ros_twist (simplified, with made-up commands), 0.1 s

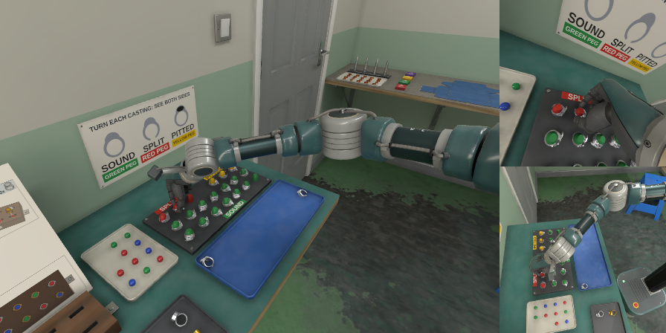R 758 -155 32, 6 13 -99, 89 -46 -1, 11, tips 15 27 125, 15 63 126, 7 43 72, -10 41 64, -22 40 57. Base. Camera 322 292 550, 35 -76 -55, -90 -43 1

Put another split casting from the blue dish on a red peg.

twist: {linear: {x: 0.000, y: 0.000, z: 0.000}, angular: {x: 0.00, y: 0.00, z: 0.00}}
gripper: {position: 0.007}
thumb: {thumb_x: 0.000, thumb_y: 0.000, thumb_z: 0.000}
index: {index_x: 0.000, index_y: 0.000, index_z: 0.000}
middle: {middle_x: 0.000, middle_y: 0.000, middle_z: 0.000}
ring: {ring_x: 0.000, ring_y: 0.000, ring_z: 0.000}
little: {little_x: 0.000, little_y: 0.000, little_z: 0.000}
cmd_vel: {linear: {x: 0.000, y: 0.000}, angular: {z: 0.00}}
